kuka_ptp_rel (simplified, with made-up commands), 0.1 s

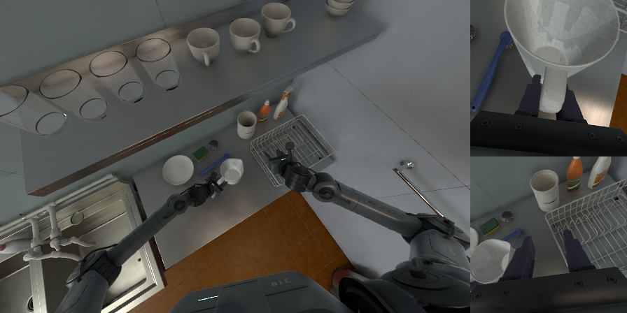R joints 3 57 -41 131 -6 -61 -112, 443 -219 1201, 72 6 -70, 9 -100 0, 45. L joints 16 34 -61 97 -20 -30 -144, 402 25 1018, 37 -53 -76, -82 -58 0, 26. Torso joints 741. Base. Head -10 69. Camera 215 -10 1848, 36 -6 -93, -18 -98 0

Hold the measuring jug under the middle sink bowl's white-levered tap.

R: PTP_REL {A1 0.01, A2 -0.03, A3 -0.04, A4 -0.01, A5 0.06, A6 -0.01, A7 -0.05}
L: PTP_REL {A1 -3.04, A2 1.52, A3 -0.64, A4 3.07, A5 5.75, A6 -2.30, A7 -0.87}
L: GRIP(0.1)
